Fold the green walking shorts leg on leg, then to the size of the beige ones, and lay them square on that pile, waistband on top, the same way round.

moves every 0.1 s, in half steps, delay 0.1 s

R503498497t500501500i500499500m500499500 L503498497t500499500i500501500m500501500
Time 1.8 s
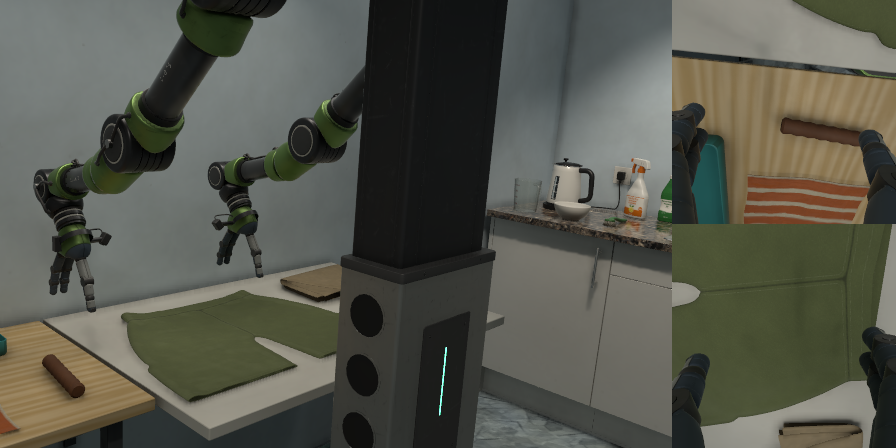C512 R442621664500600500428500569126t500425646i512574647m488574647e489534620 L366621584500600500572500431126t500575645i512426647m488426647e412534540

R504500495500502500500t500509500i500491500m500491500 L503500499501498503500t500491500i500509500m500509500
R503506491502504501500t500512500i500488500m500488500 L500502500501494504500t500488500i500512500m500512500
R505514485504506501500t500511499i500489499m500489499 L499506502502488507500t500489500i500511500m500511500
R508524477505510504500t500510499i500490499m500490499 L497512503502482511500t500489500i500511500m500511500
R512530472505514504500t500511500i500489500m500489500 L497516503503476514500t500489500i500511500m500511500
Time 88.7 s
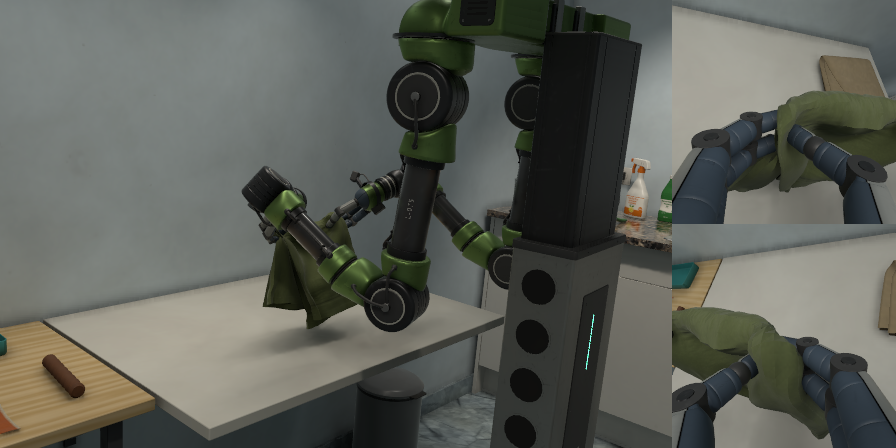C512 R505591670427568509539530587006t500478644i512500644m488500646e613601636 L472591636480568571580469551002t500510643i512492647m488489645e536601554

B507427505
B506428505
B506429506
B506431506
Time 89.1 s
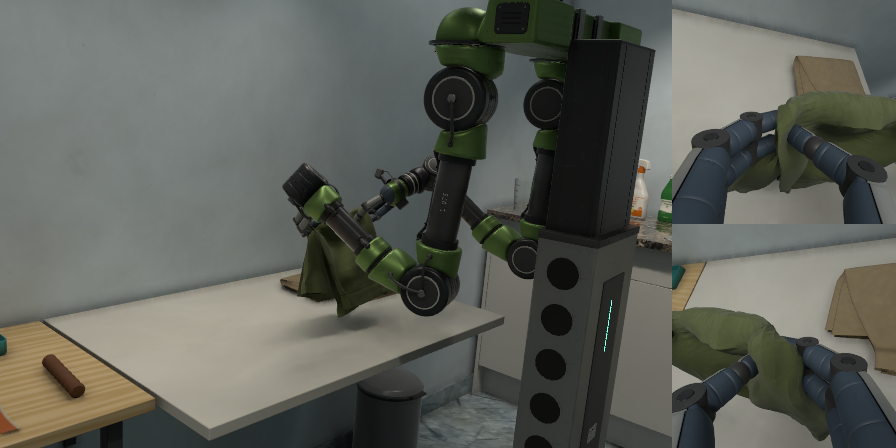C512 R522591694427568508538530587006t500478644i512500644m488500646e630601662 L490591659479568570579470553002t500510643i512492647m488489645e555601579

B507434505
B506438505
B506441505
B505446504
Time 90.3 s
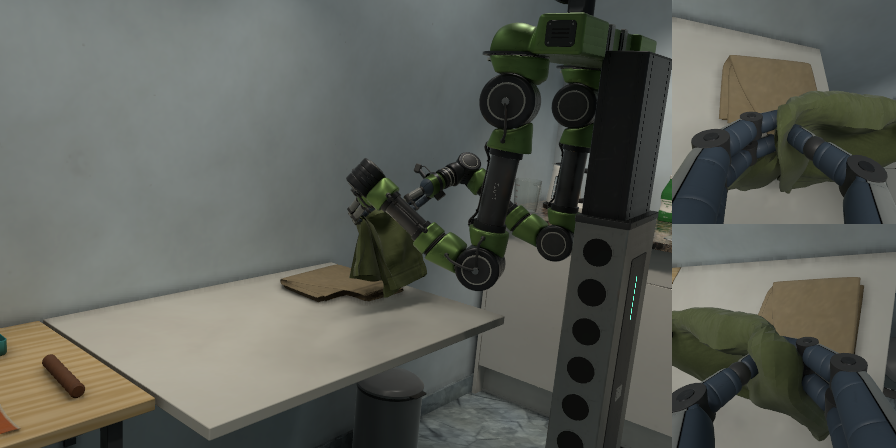C512 R550591737427568506535530589006t500478644i512500644m488500646e659601707 L519591702477568570578470555002t500510643i512492647m488489645e586601622

hold
hold
hold
hold
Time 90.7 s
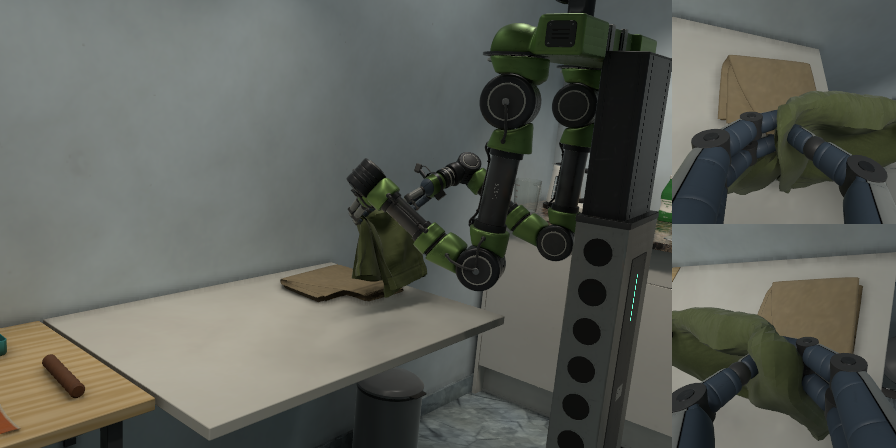C512 R550591737427568506535530589006t500478644i512500644m488500646e660601708 L519591701477568570578469555002t500510643i512492647m488489645e587601623

hold
hold
hold
hold
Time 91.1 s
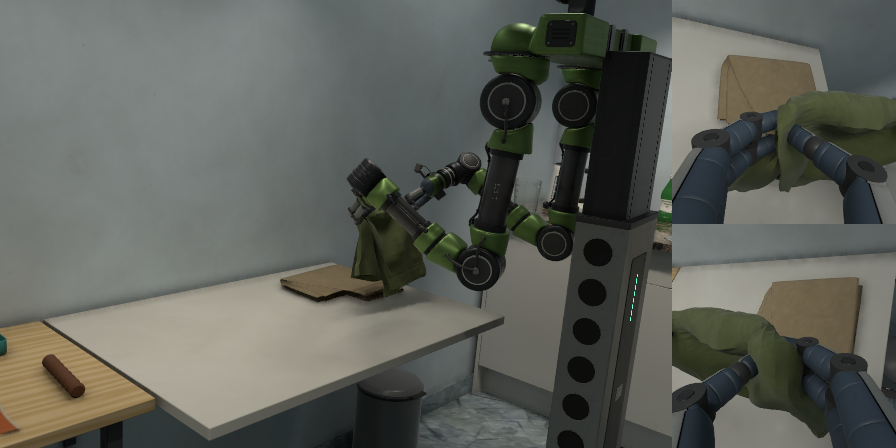C512 R550591737427568506535530589006t500478644i512500644m488500646e660601708 L519591702477568570578470555002t500510643i512492647m488489645e587601623

hold
hold
hold
hold
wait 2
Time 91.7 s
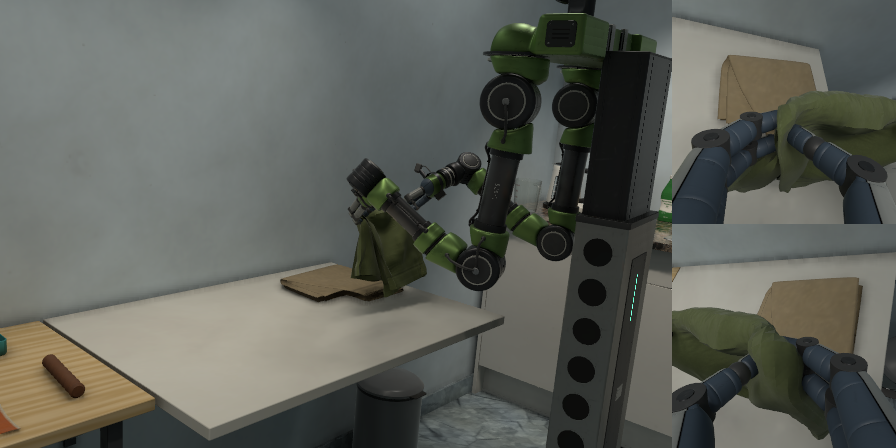C512 R550591737427568506535530589006t500478644i512500644m488500646e660601708 L519591702477568570578470555002t500510643i512492647m488489645e587601623

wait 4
R504502501 L504502501
R504506506498500499500 L504506506498500499500
R505512510497500497500 L505514510497500497500
R505518515496500494500 L505518515497500497500
R502522518496498494500 L503522516496500494500
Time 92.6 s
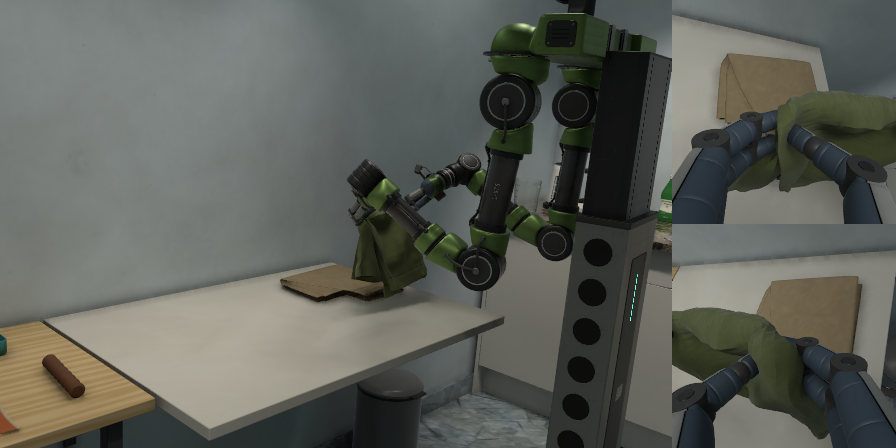C512 R550592738427568506535531588006t500478644i512500644m488500646e660601708 L519592703478569569577470555002t500510643i512492647m488489645e587601623

R501526520496498494500 L502526518496500494500
R498528518496500494500 L498528516496500494500
R495528515496500494500 L495528515496500494500
R489528513494500494500 L491528512496500494500
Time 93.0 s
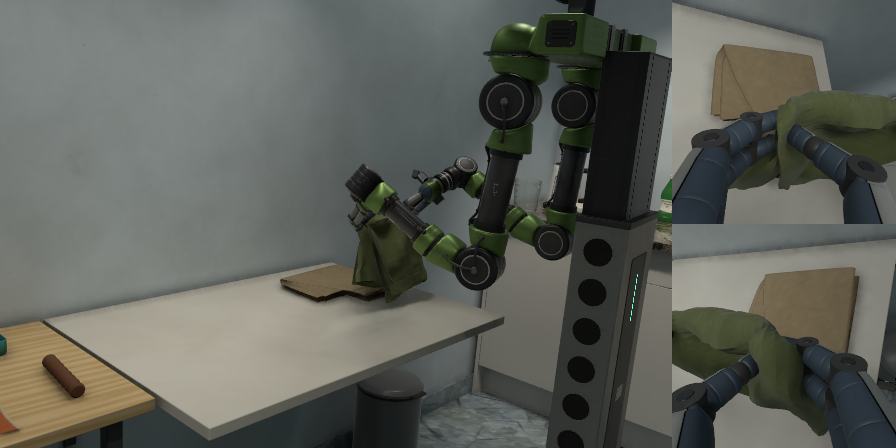C512 R550597742430571503536532588006t500478644i512500644m488500646e658601709 L519597706480571567576468556002t500510643i512492647m488489645e586601624

R487528512494500494500 L488528510494500494500
R486528514494500494500 L485528512494500494500
R484528513496500494500 L483528513494500494500
R484528513496500492500 L484528513496500494500
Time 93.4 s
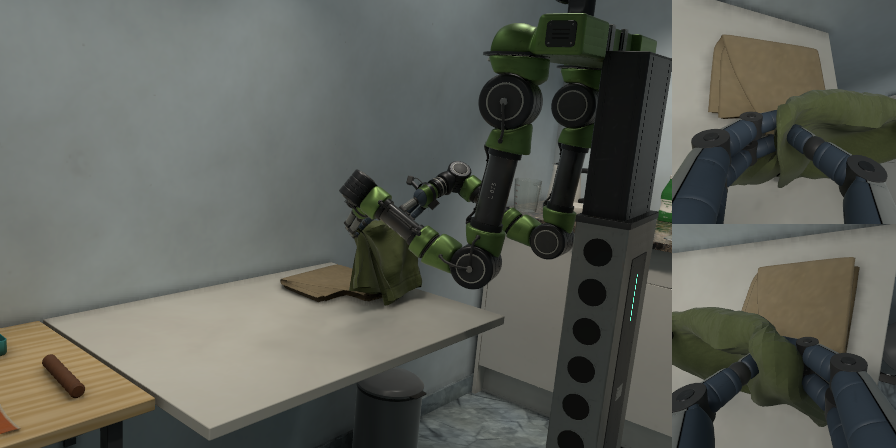C512 R548602744433574501538533586006t500478644i512500644m488500646e656601711 L517602708483574565575467557002t500510643i512492647m488489645e584601625

R484524515496500492500 L482524515496500494500
R484522515496500494500 L482522515496500494500
R481520517496500494500 L481520517496500494500
R479518518496500494500 L479518518496500494500
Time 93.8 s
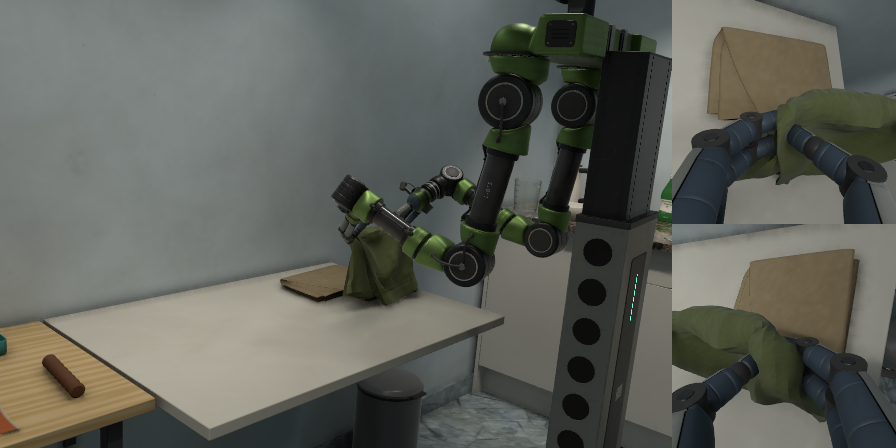C512 R545607747436577499539534586006t500478644i512500644m488500646e652600714 L514607711486577563574466558002t500510643i512492647m488489645e580600627

R478518520496500494500 L479516518496500494500
R479514518495500496500 L479514518496500494500
R481512517497500497500 L481512517
R486506514497500497500 L484508513497500497500
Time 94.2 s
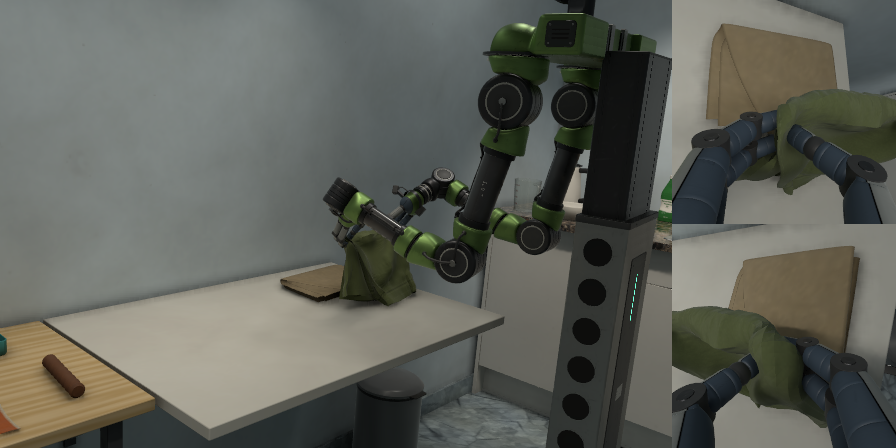C512 R541611750439579496540535585006t500478644i512500644m488500646e648600717 L510611714489579560573465559002t500510643i512492647m488489645e575599630

R490504509 L490504509
R496502505
hold
L501498498
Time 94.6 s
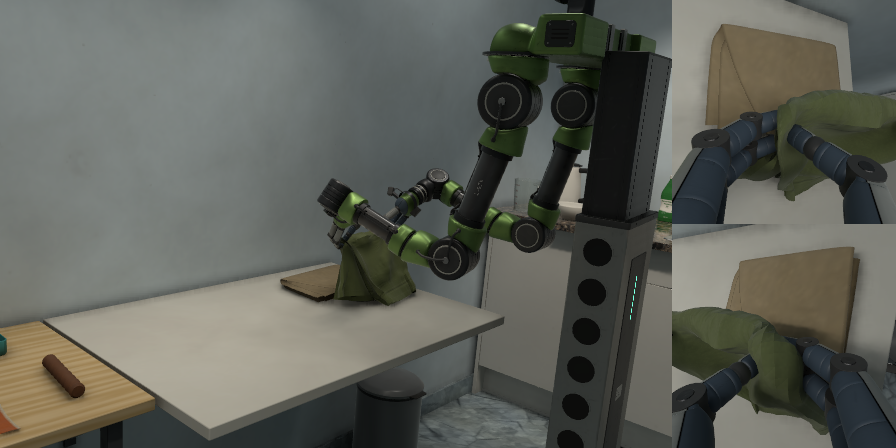C512 R538612753440580495541536584006t500478644i512500644m488500646e645599720 L507612717490580559572465560002t500510643i512492647m488489645e572598632

hold
hold
hold
hold
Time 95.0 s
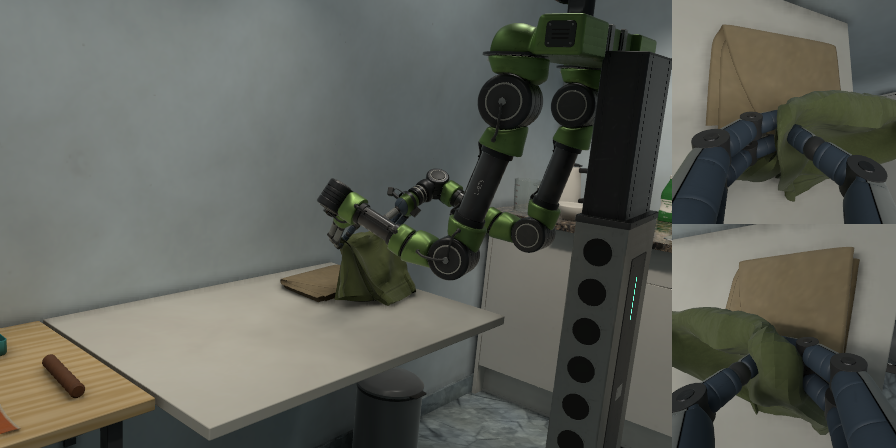C512 R538613753440580495541536584006t500478644i512500644m488500646e645599720 L507612716490580559572465560002t500510643i512492647m488489645e572598632

hold
hold
hold
hold
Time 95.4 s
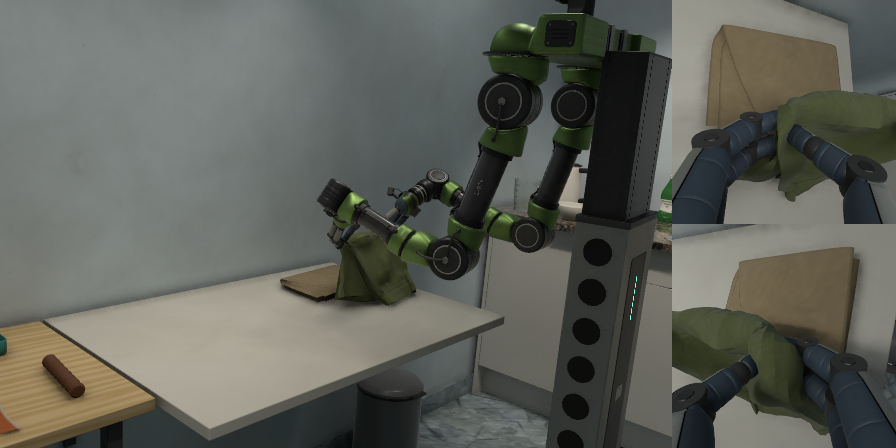C512 R538613753440580495541536584006t500478644i512500644m488500646e645599720 L507612716490580559572465560002t500510643i512492647m488489645e572598632

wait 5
L503498499
R503498497 L505498498 B501500500
R508498495 L508498495 B504500500
R512498490 L512498490 B506500500
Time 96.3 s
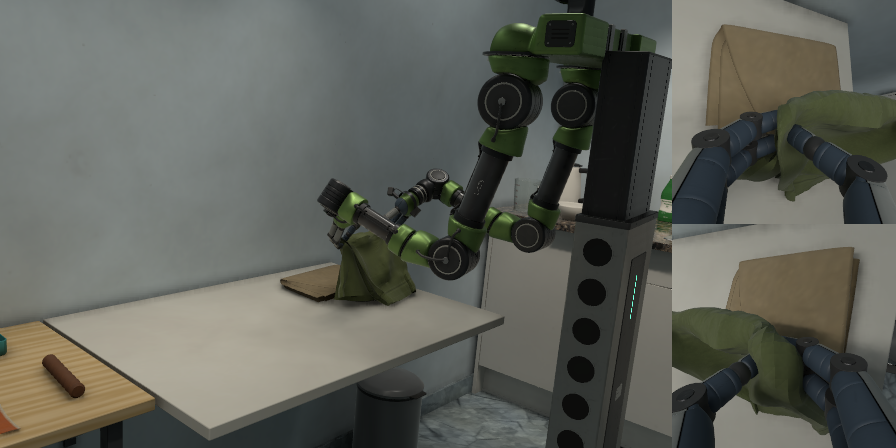C512 R538612752440580495541536584006t500478644i512500644m488500646e645599720 L507612716490580559572465560002t500510643i512492647m488489645e572598632

R515498488 L515498488 B508500500
R518498485 L518498485 B510500500
R524498481 L524498481 B513500500
R526498480 L526500480 B514500500
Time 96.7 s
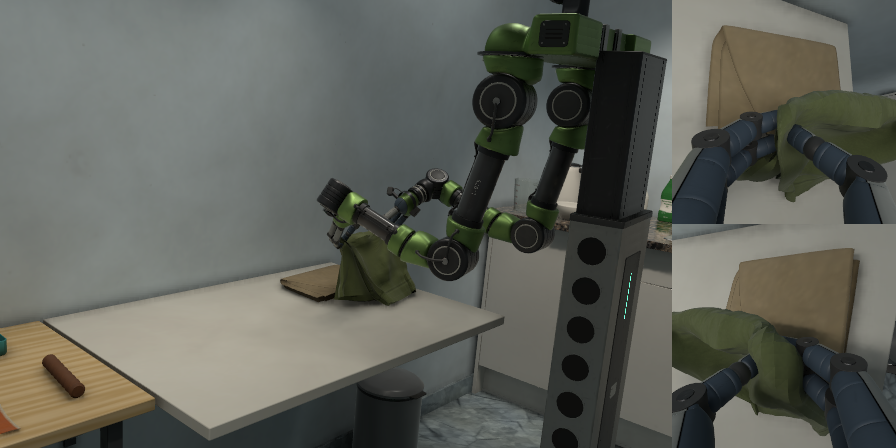C512 R538612753440580495541536584006t500478644i512500644m488500646e644599720 L507612717490580559572465560002t500510643i512492647m488489645e572599633

R529500479 L527500478 B514500500
R530498477 L530498477 B515500500
R532498476 L532496476 B516500500
R532498476 L532498476 B516500500
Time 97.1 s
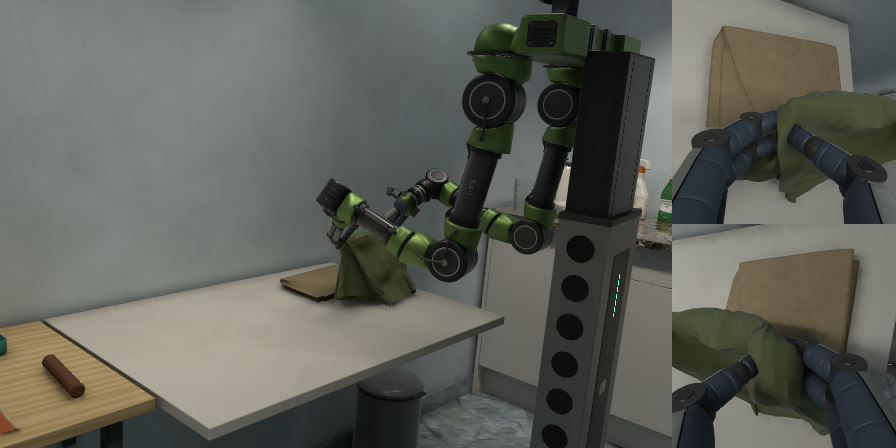C512 R537612753440580495541536584006t500478644i512500644m488500646e644600720 L507612717490580559572465560002t500510643i512492647m488489645e572600634

R530500477 L530500477 B515500500
R530500477 L530500477 B515500500
R528498476 L529498479 B514500500
R526498480 L526498480 B513499500
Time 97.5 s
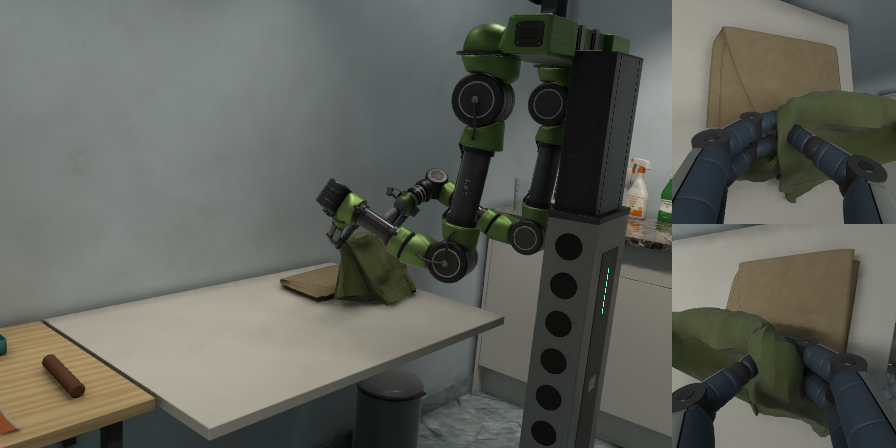C512 R537613753440580495541536584006t500478644i512500644m488500646e644601721 L507612717490580559572465560002t500510643i512492647m488489645e572601635

R524496481 L524498481 B511499500
R521498484 L521498484 B509500500
R517498487 L517498487 B507500500
R512498490 L512498490 B505500500
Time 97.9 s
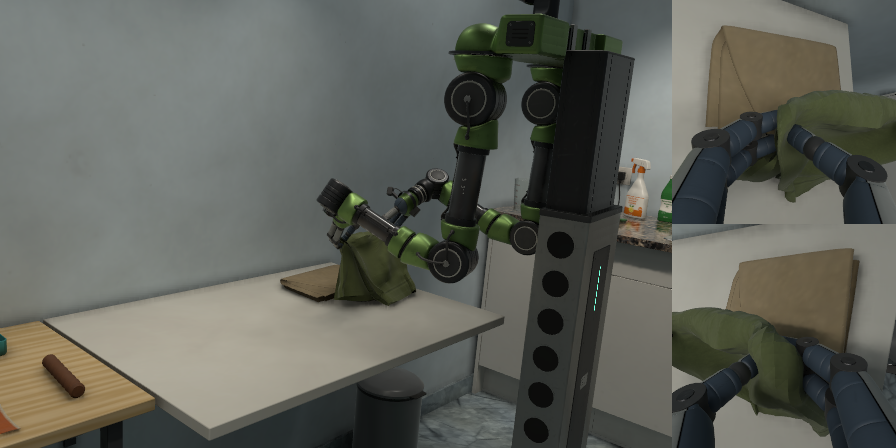C512 R538612753440580495541536584006t500478644i512500644m488500646e644601721 L507612717490580559572465560002t500510643i512492647m488489645e573601635

R508498495 B503500500
hold
R503498499
hold
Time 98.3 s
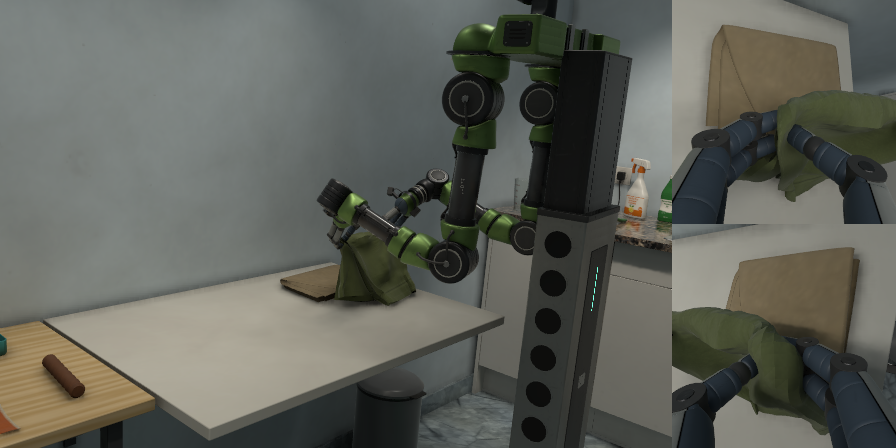C512 R538612753440580495541536584006t500478644i512500644m488500646e644601721 L507612717490580559572465560002t500510643i512492647m488489645e573601636

L503498499
hold
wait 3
R499500502 L497500501
R494500506498500499500 L494500506499500497500
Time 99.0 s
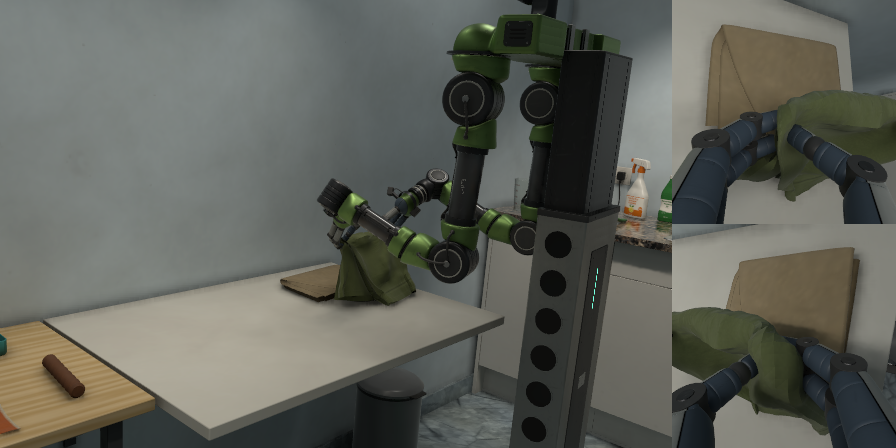C512 R538612753440580495541536584006t500478644i512500644m488500646e644601721 L507612717490580559572465560002t500510643i512492647m488489645e573601636

R486502510499500497500 L485502512
R480504514497500497500 L480506514497500497500
R477510517498500495500 L477510517497500497500
R474510520498500495500 L474510520498500495500
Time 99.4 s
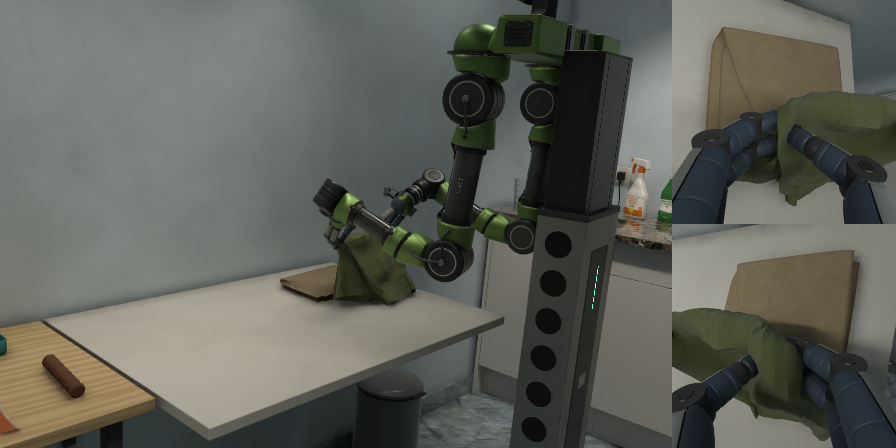C512 R535613755441581494541536583006t500478644i512500644m488500646e642601723 L504613719491581558572464560002t500510643i512492647m488489645e570601637

R473512522498498495500 L473510522498500495500
R473512522497498497500 L471512521496500494500
R473514522495500496500 L471514521496498494500
R473514522496500494500 L474514520496498494500
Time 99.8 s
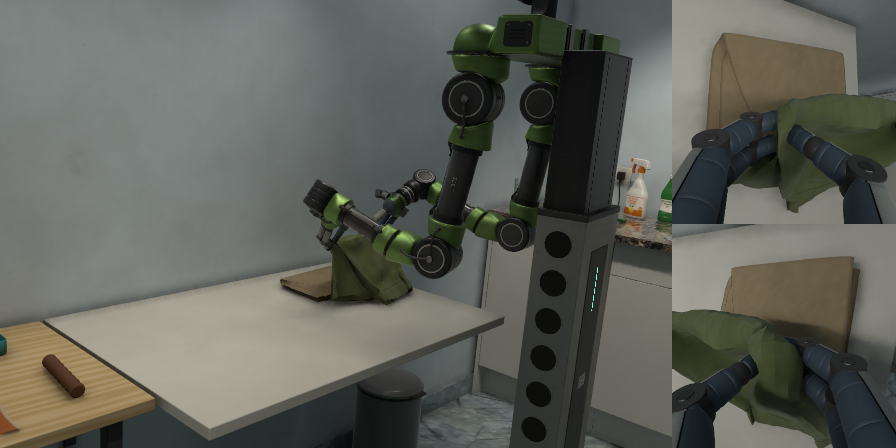C512 R530616759443582492542537583006t500478644i512500644m488500646e636601727 L499616723494582557570463561002t500510643i512492647m488489645e564600641

R473514522496500494500 L475516521496500494500
R475516523496500492500 L475518521494500494500
R475518521494500494500 L475518521494500494500
R475520521494500494500 L475520521494500494500
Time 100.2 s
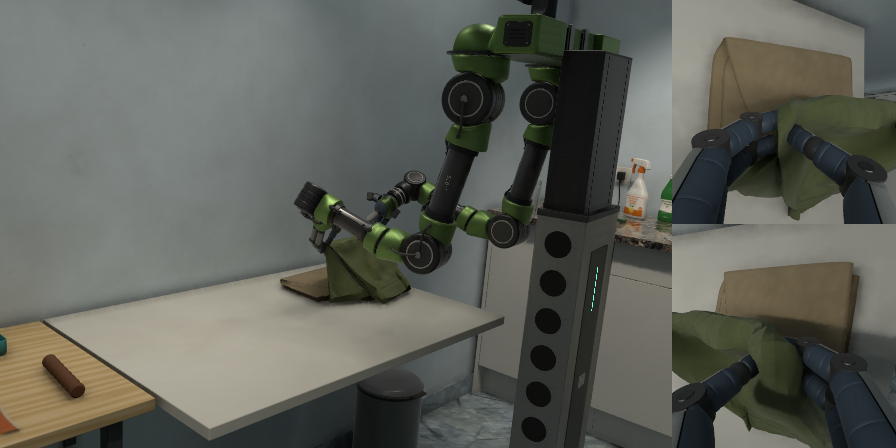C512 R524620763447584490544537582006t500478644i512500644m488500646e628599733 L494620727498584553568462563002t500510643i512492647m488489645e556599645

R477522522494500494500 L475520521494500494500
R477522522495500492500 L475522521495500492500
R477522522495500492500 L476522519495500492500
R478522520495500492500 L476524519496500492500
